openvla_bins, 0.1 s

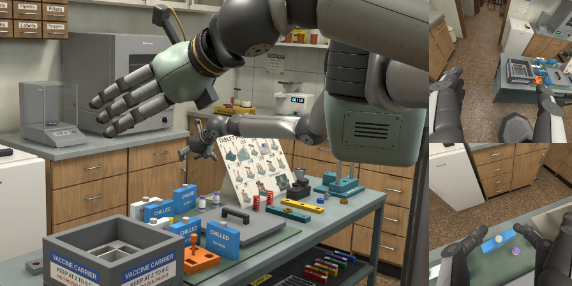R -93 54 1984, -44 47 77, 84 -8 53, 45, tips 0 -32 145, 23 103 129, 0 31 147, -23 103 129. L -102 -57 791, -61 36 70, 66 -26 71, 126, tips 0 76 145, 23 -74 147, 0 -74 147, -23 -74 147. Base. Camera 678, 5 -98 -20

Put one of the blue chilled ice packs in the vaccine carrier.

127 141 130 128 128 128 92 128 128 128 128 128 128 128 128 128 128 128 128 128 128 128 128 128 128 255 128 128 128 128 128 128 128 128 128 128 128 128 128 128 128
